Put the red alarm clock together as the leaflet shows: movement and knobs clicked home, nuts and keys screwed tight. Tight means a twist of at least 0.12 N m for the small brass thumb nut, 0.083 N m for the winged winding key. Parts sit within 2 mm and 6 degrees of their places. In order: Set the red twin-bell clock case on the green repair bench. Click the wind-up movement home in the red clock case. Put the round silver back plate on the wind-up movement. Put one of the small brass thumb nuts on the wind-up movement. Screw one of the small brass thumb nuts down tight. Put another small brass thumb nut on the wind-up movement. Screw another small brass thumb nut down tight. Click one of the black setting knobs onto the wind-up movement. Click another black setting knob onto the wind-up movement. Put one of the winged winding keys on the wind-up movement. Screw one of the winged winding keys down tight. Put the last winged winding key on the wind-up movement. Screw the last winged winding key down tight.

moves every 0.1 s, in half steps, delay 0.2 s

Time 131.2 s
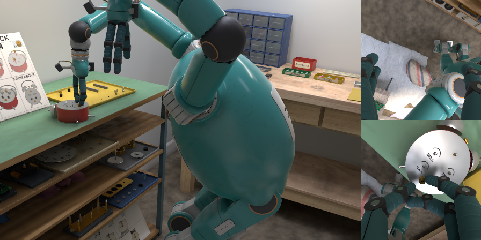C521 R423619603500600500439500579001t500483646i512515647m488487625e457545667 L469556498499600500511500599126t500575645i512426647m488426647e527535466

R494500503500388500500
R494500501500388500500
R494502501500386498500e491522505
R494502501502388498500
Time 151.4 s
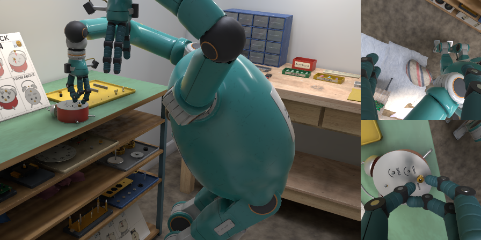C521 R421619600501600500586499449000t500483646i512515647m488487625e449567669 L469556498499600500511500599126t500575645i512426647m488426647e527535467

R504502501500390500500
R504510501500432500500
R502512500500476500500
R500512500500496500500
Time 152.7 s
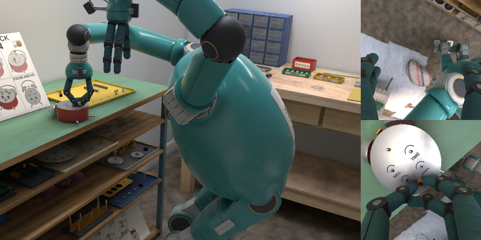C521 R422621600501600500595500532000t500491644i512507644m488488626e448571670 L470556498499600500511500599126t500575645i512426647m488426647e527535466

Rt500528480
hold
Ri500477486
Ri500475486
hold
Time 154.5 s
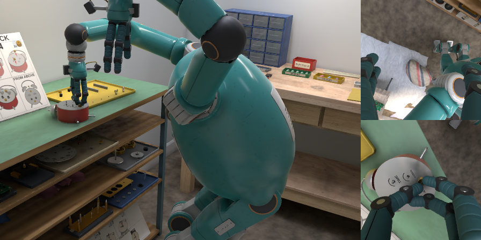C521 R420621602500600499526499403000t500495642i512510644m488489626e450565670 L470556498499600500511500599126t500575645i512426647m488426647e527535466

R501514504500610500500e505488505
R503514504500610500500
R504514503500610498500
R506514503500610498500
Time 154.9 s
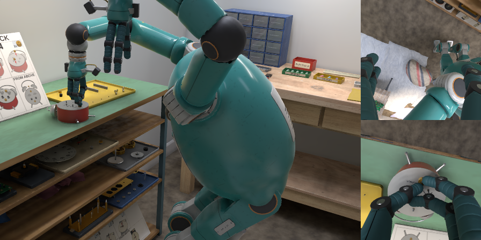C521 R421621603500600499448499415000t500495642i512510644m488489626e451562672 L470556498499600500511500599126t500575645i512426647m488426647e527535466

R506514501500610498500e504486499
R506514499502610498500e505480495
R506514497502612498500
R505512495500612500500
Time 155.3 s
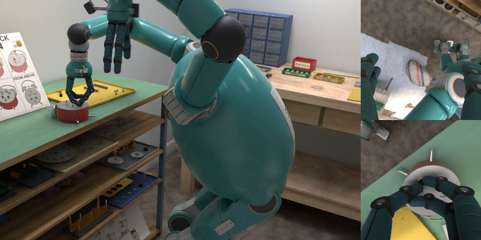C521 R422621603500600499402500479000t500495642i512510644m488489626e453558672 L470556498499600500511500599126t500575645i512426647m488426647e527535466

R505510495500610500500
R505506495500602498500e503482490
R503504496500566498500
hold
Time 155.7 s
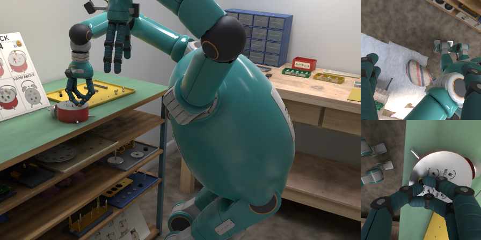C521 R423621603500600500416500555000t500495642i512510644m488489626e453555671 L470556498499600500511500599126t500575645i512426647m488426647e527535466

hold
R500504500500502500500
hold
hold
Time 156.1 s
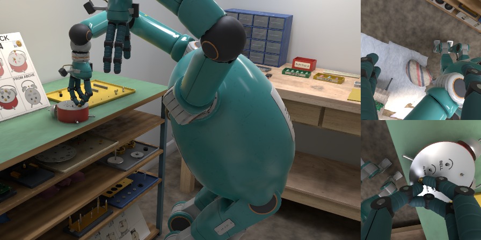C521 R423621602500600500423500563000t500495642i512510644m488489626e454554670 L470556498499600500511500599126t500575645i512426647m488426647e527535466

R500504500500500498500t500509493i500493496
Rt500484501i500510499
Rt500481501i500512499
Rt500480502i500513499
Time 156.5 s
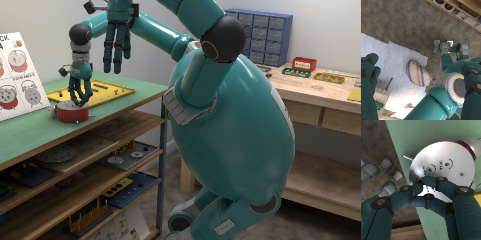C521 R423622602500600500423500564000t500491642i512512643m488487625e454554670 L469556498499600500511500599126t500575645i512426647m488426647e527535466

Rt500495502i500506502
Rt500505502i500497503
Rt500509500i500494503
Rt500507499i500493502
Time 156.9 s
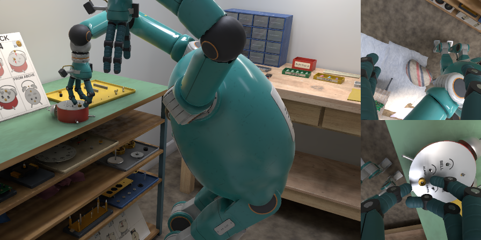C521 R423622602500600500423500564007t500480644i512522645m488486624e453554670 L470556498499600500511500599126t500575645i512426647m488426647e527535466

Rt500505499
Rt500503499
Rt500501500
Rt500498501
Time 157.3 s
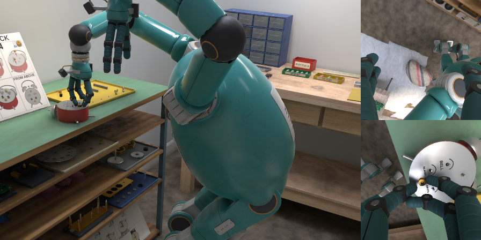C521 R423622602500600500423500564000t500486644i512515647m488486625e453554670 L469556498499600500511500599126t500575645i512426647m488426647e527535466

R500500500500498500500m500522519
R500492498500482500500m500526519
R501484496500462500500
R501488496500438500500m500515508
R501494496500418500500e496510499
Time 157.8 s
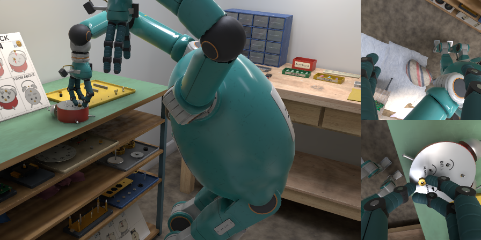C521 R423620602500600500415500552011t500484645i512515647m488508642e453554670 L469556498499600500511500599126t500575645i512426647m488426647e527535466

R500500498502410500500
R500498498500408500500
R500500498500408500500e496512501
R500500498500410500500
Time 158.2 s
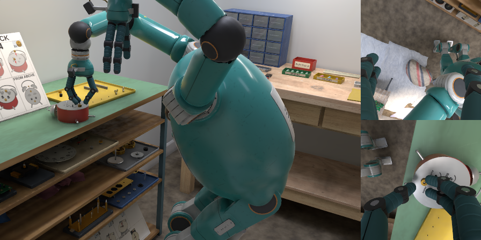C521 R423619601500600500400500499014t500484645i512515647m488515647e452557670 L469556498499600500511500599126t500575645i512426647m488426647e527535466

R500500498502408500500
R500500498502408500500
R500500498500408500500e496508497
R500500498500408500500
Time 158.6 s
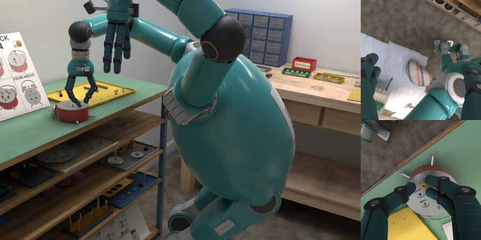C521 R423619601500600500429500430014t500484645i512515647m488515647e451561670 L469556498499600500511500599126t500575645i512426647m488426647e527535466

R500500498502408500500
R500500498502410500500
R500500498500408500500e496512499
R500500500500408500500
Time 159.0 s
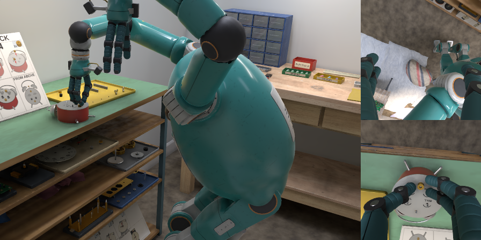C521 R423619600500600500489500401014t500484645i512515647m488515647e450563670 L469556498499600500511500599126t500575645i512426647m488426647e527535466

R500500498500408500500
R500500498502408500500e496510497
R500500498502408500500
R500500498502408500500
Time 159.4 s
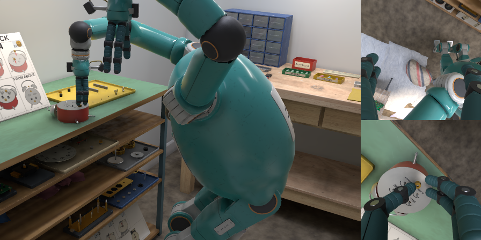C521 R423619600500600500547500412014t500484645i512515647m488515647e450566670 L469556498499600500511500599126t500575645i512426647m488426647e527535466

R500500498500408498500e498508500
R500500498500408498500
R500500498500408500500
R500500498502410500500
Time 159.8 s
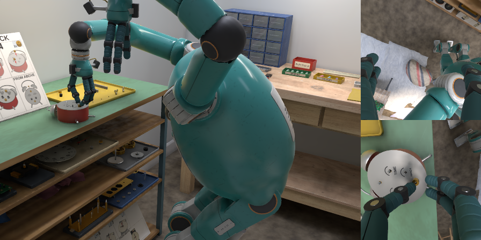C521 R423619600500600500595500469014t500484645i512515647m488515647e449568670 L469556498499600500511500599126t500575645i512426647m488426647e527535466

R500498498502408500500e498504498
R500500498500408500500
R501500496500408500500
R501502496500414500500
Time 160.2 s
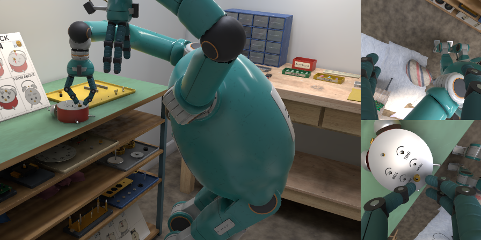C521 R424619599500600500593500536014t500484645i512515647m488515647e448570669 L470556498499600500511500599126t500575645i512426647m488426647e527535466

R500500498500446500500
R500500500500480500500
hold
hold
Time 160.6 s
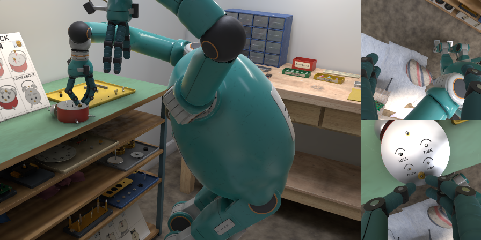C521 R424619599500600500571500570014t500484645i512515647m488515647e448572669 L469556498499600500511500599126t500575645i512426647m488426647e527535466

R495502505500498500500
R491504509
R493508507502498500500
R497512504
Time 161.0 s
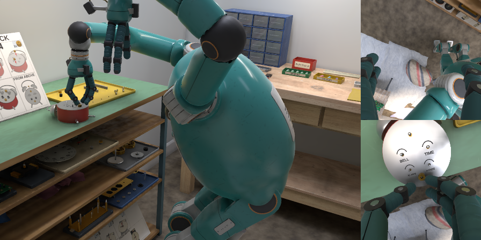C521 R422620600500600500570500571014t500484645i512515647m488515647e448572669 L469556498499600500511500599126t500575645i512426647m488426647e527535466

R500512500500500500500
R500510500
hold
hold
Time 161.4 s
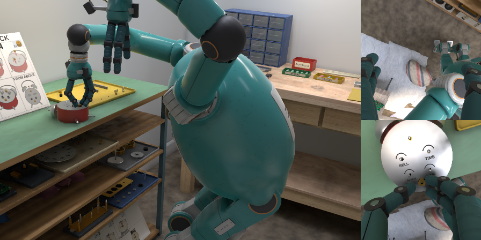C521 R422622600500600500570500571014t500484645i512515647m488515647e448574669 L469556498499600500511500599126t500575645i512426647m488426647e527535466

hold
Rt500504500i500495500m500495500
hold
Rt500504500i500495500m500495500
Rt500504500i500500499m500495500
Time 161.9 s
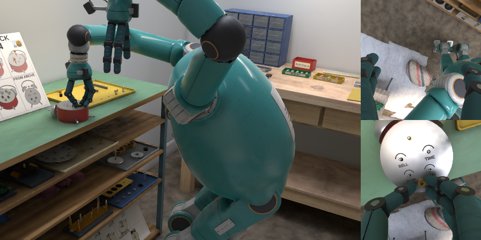C521 R422622600500600500570500571009t500486645i512513647m488512647e448574669 L469556498499600500511500599126t500575645i512426647m488426647e527535466

Rt500504500m500495500
Rt500502500m500495500
Rt500506498i500492498m500495498
Rt500518490i500481493m500487493
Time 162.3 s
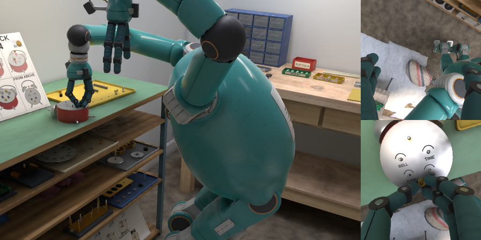C521 R422622600500600500570500571004t500489646i512513646m488507647e448574669 L469556498499600500511500599126t500575645i512426647m488426647e527535466

Rt500529481i500473487m500479487
Rt500528481i500474486m500481488
Rt500521486i500479489m500485491
Rt500522485
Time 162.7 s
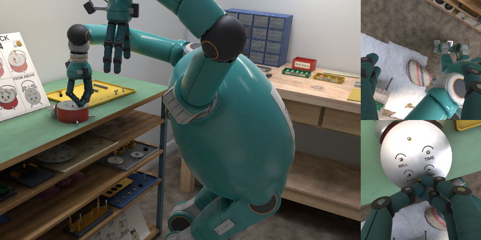C521 R422621600500600500570500571000t500496642i512508645m488499643e448573669 L470556498499600500511500599126t500575645i512426647m488426647e527535466

Ri500478488
Rt500523484i500477488m500486491
Rt500524483i500477487m500485490
R500506500e500498500
R500510500t500525482i500476486m500484490e501500504
R500514500e500500500
R500518500e500506502
R500518500500508500500
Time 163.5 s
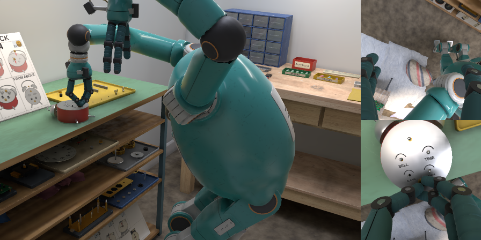C521 R422621600500600500570500571000t500496642i512509645m488499642e448573669 L470556498499600500511500599126t500575645i512426647m488426647e527535466

R500518500500524498500
R500518500500536498500
R498518500500540498500
R498518500500542498500
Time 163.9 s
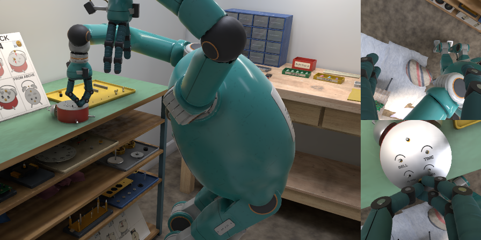C521 R422622600499600500580500560000t500496642i512509645m488499642e448572669 L470556498499600500511500599126t500575645i512426647m488426647e527535466

R498518500498542500500
R500518500498532500500
R500518500500516498500
hold
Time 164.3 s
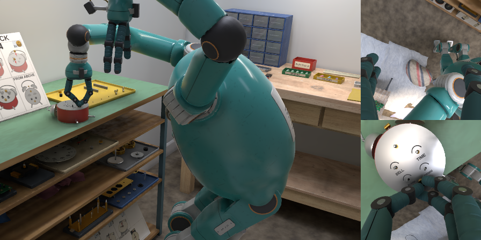C521 R422622600499600500593501538000t500496642i512509645m488499642e448572669 L470556498499600500511500599126t500575645i512426647m488426647e527535466

hold
hold
R500518500498516500500
R498518500498530500500e501500506
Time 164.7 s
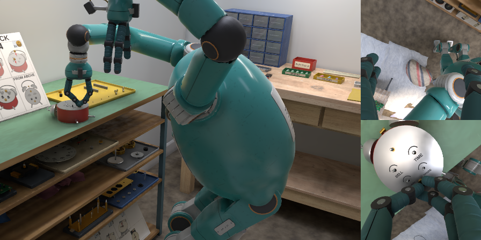C521 R422622600499600501594500534000t500496642i512509645m488499642e448572669 L470556498499600500511500599126t500575645i512426647m488426647e527535466

R498518500500536498500
R498518500500534498500
R500518500500522498500
R500518500
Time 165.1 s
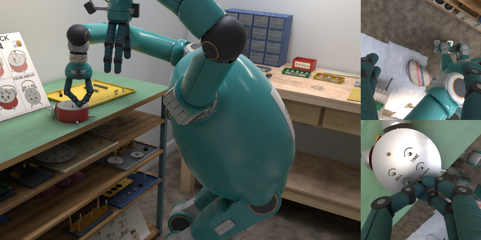C521 R421622600499600501599500515000t500496642i512509645m488499642e448571669 L470556498499600500511500599126t500575645i512426647m488426647e527535466

hold
hold
R500518500498516500500
R498518500498530500500
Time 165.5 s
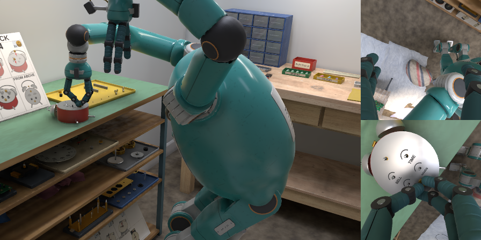C521 R421622600500600501600500509000t500496642i512509645m488499642e448571669 L470556498499600500511500599126t500575645i512426647m488426647e527535466

R498518500500536500500
R498518500500534498500
R498518500500522498500
hold
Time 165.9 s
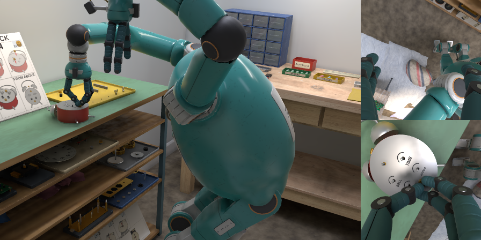C521 R421622600499600501599501489000t500496642i512509645m488499642e448571669 L470556498499600500511500599126t500575645i512426647m488426647e527535466

hold
R500518500498510500500
R498518500498520500500
R498518500500524500500
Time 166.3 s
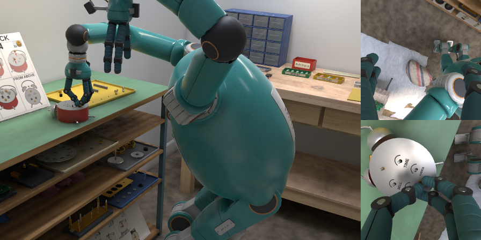C521 R421622600500600501598500482000t500496642i512509645m488499642e448571669 L470556498499600500511500599126t500575645i512426647m488426647e527535466

R498518500500524500500
R498518498500516500500
hold
hold
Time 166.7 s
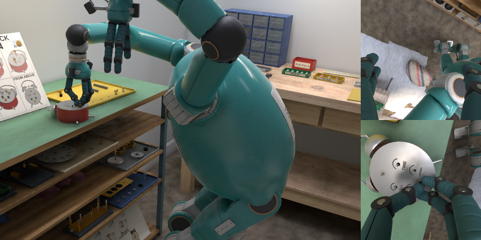C521 R421622601499600501594501466000t500497641i512509645m488499642e448571669 L470556498499600500511500599126t500575645i512426647m488426647e527535466

R498518498498510498500e500502500
R498518498498520498500e500500500
R498518498500524500500
R498518498500522500500
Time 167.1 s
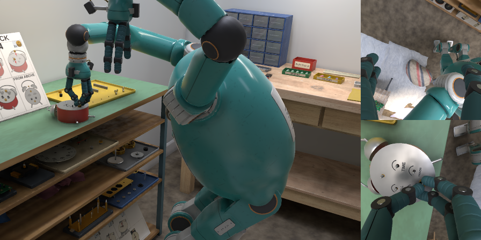C521 R421622601500600500592500461000t500497641i512509645m488499642e448570669 L470556498499600500511500599126t500575645i512426647m488426647e527535466

R498518498498516500500
hold
hold
R498512498500496500500
